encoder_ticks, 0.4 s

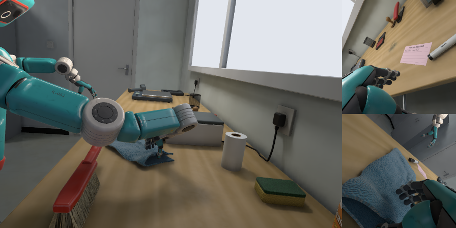R joints 61 45 -27 44 94 -99 -92, 388 -273 29, 3 16 -99, 15 98 16, 45, tips 10 3 82, 14 59 82, 2 58 83, -9 56 80, -18 56 73. L joints 94 58 -84 96 72 -57 27, 439 190 103, 6 -1 -100, -97 25 -6, 63, tips 10 8 81, 14 -68 82, 3 -70 83, -9 -70 81, -18 -67 68. Torso joints 325. Camera -61 -677 287, 77 60 -22, 63 -77 9
2744,2559,1745,2545,3112,917,999,45,10,3,82,14,59,82,2,58,83,-9,56,80,-18,56,73,3117,2713,1088,3142,2866,1396,2359,63,10,8,81,14,-68,82,3,-70,83,-9,-70,81,-18,-67,68,325

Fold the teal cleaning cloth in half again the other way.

2775,2559,1739,2501,3103,898,976,43,10,4,82,14,57,83,3,57,83,-8,58,80,-18,58,72,3116,2713,1088,3142,2866,1396,2359,63,10,7,81,14,-70,82,3,-70,83,-8,-70,80,-18,-67,68,325
